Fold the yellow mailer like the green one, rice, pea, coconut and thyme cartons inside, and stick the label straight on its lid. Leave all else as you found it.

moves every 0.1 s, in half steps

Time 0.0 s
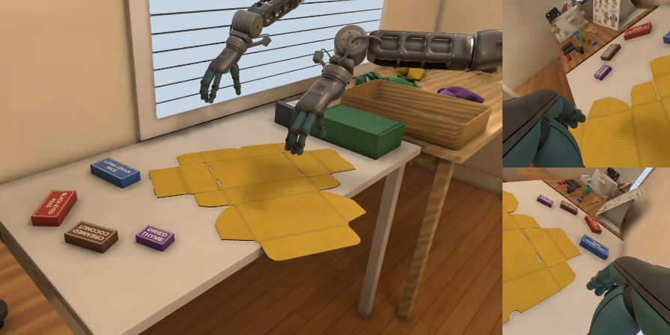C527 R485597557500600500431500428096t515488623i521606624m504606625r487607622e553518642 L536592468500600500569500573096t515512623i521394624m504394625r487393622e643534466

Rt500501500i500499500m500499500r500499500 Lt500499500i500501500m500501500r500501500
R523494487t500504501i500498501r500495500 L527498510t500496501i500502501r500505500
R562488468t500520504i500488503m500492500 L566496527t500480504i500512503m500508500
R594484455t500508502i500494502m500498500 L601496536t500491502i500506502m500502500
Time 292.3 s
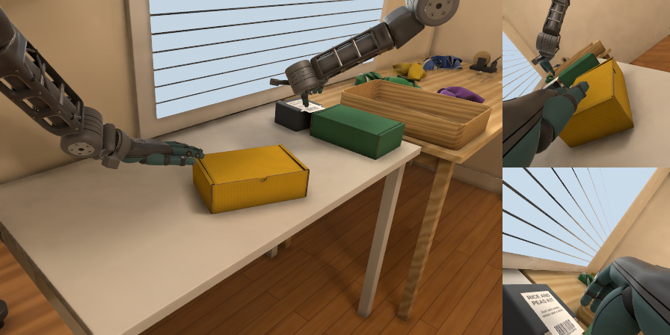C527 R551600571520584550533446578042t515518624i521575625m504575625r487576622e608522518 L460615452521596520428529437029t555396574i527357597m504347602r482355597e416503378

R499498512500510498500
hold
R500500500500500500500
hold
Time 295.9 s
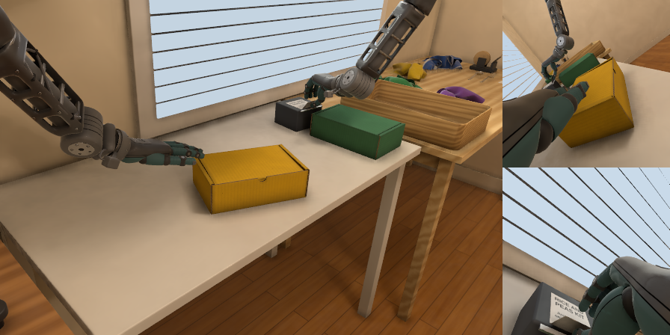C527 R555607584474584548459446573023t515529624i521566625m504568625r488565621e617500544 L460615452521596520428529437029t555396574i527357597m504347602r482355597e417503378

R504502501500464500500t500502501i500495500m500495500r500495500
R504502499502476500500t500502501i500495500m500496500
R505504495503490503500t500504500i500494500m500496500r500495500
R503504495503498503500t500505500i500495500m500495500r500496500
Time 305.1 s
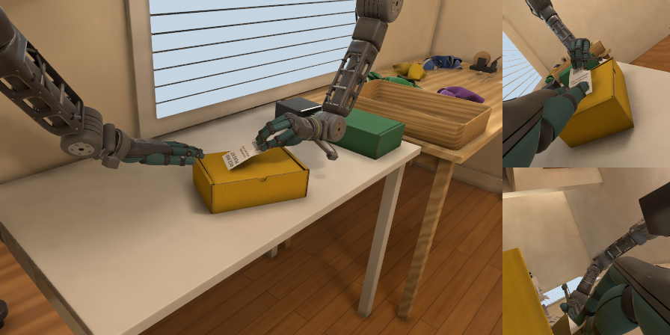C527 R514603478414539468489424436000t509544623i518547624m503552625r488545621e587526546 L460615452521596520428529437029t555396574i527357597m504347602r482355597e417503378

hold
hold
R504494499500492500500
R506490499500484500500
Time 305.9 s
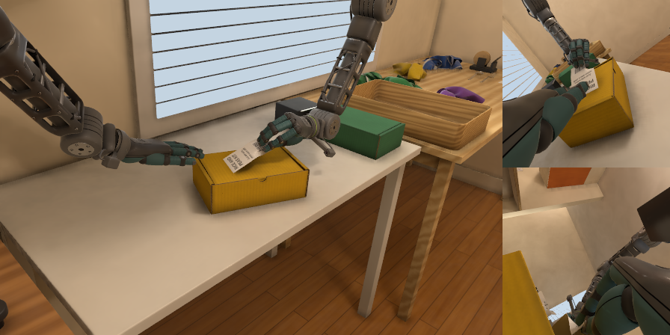C527 R516603478418539458497424435000t509544623i518547624m503552625r488545621e584525549 L460615452521596520428529437029t555396574i527357597m504347602r482355597e417503378

hold
Rt511519493i501490496
L505502503
L537514516500502500500
L573524530
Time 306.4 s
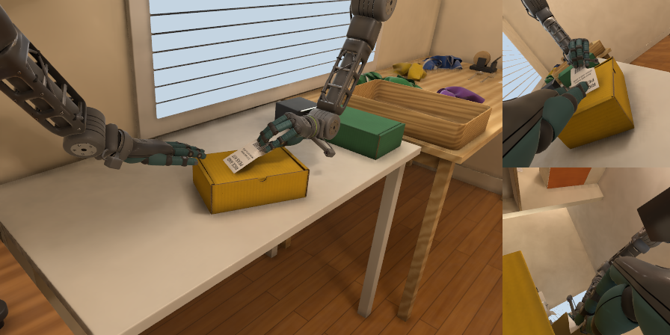C527 R516603478418539458497424435000t510544624i520547624m503552625r488545621e584525549 L463616453521596520428529437029t555396574i527357597m504347602r482355597e417505380

L587530535500502500500
L573530532500502500500
L541532519
L517530508
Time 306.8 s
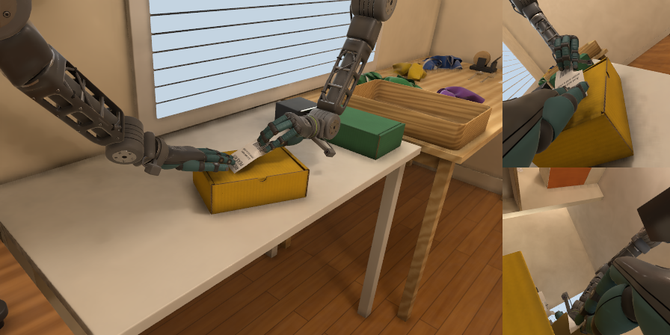C527 R516603478418539458497424435000t510544624i520547624m503552625r488545621e584525549 L478623459522596520427529438029t555396574i527357597m504346602r482355597e421514387

L504530501
L502530500
L502524498i500501501m500504504
L502516498m499504505r499502502
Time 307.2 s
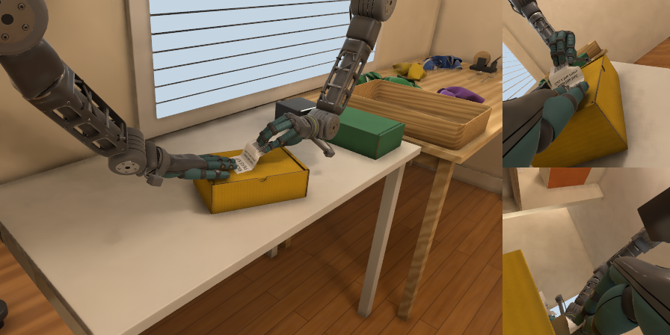C527 R516603478418539458497424435000t510544624i520547624m503552625r488545621e583525549 L478627460524595522428532438033t555396574i527354593m505342596r482352593e425518387

Li500504504m500507508
Li500504505m500507509r500504506
Rt508514495i500494497m501494497 Lm500508510r500505507
Rt503505499i500498499m500498499 Li500503504m499509511r500504505
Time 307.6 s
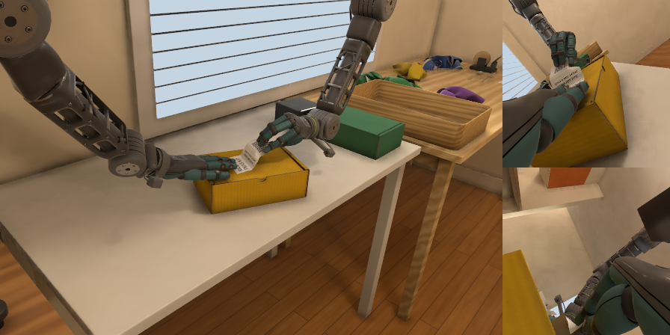C527 R516604478418539458497424435000t510544624i520546624m503552625r488545621e584525549 L478627460524594523428533439033t555396574i527354594m505342596r482352594e425518387

Rt500499500i500501500m500501500r500501500 Li500505506m499507509
Rt500497500i500507502m500504500r500504500 L500512498i500505506m499508510r500504505
Rt501496500i500509503m500505500r500506500 Li500506507m500509511r500506507
Rt504485499i500521500m500514500r500520502 Lm500511512r500507508
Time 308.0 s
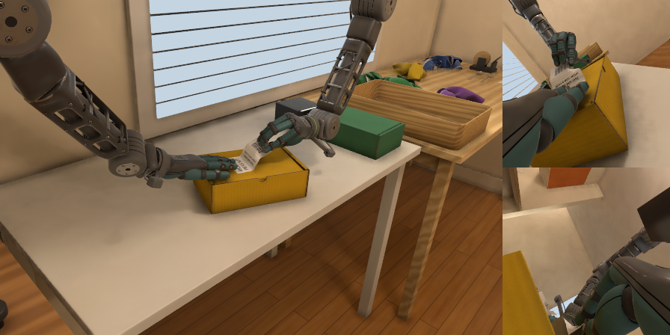C527 R516603478418539458497424435000t510540624i520549625m503556625r488548621e584525549 L478627460525594523428534439032t555396574i527355595m504343598r482353595e425518387

Rt505484499i500521499m501510500r500516501 Li500506507r500506507
Rt505485499i501513499 Lr500506507
Rt504490499i501504500r499505500 Lr500506507
Ri501499501r499503500 Lm499510511
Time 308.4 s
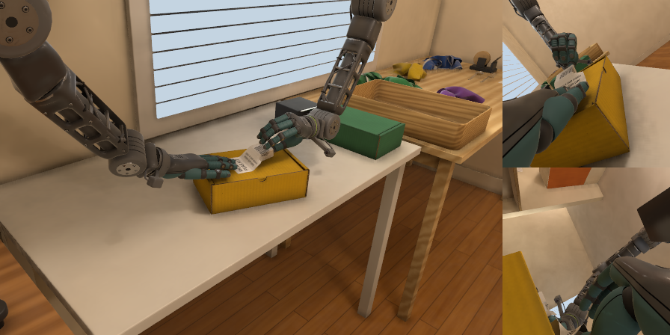C527 R516603478418539458497424435028t517524623i521567625m504566625r488565622e584525549 L479626460525594523429534439030t555396574i527356597m504345600r482354597e426518386

Rt501497500 Lm499511511
Rt499499501 Lr499506507
Rt499500501
Rt498501502 Li499505505m500511511r500507507
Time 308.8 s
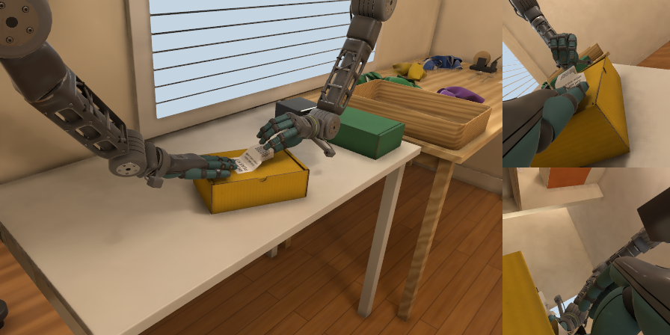C527 R516603478418539458497424435029t517522623i521566626m504566625r488566622e584525549 L479626460525594524429535439030t555396574i527357597m504346601r482354597e426518386

Rt498502501 Lr500509508
Rt498503501 Lm500511511r500508507
Lm500511511r500506505
Rt499502500 Li500504504
